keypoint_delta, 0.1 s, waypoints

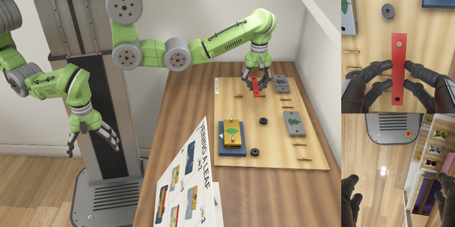R -294 664 710, 0 100 0, 99 0 12, 126, tips 18 -74 147, 18 74 147, -18 74 147, -18 -74 147. L 285 648 1001, 1 100 1, -99 1 11, 16, tips 18 16 146, 18 -16 146, -18 -16 146, -18 16 146. Base. Camera 755, -4 61 79, 100 7 0

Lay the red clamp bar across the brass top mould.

R499500500502501500502500500 L475500444511499497482500500t500484493i500524489m500524489r500477489 B500500500
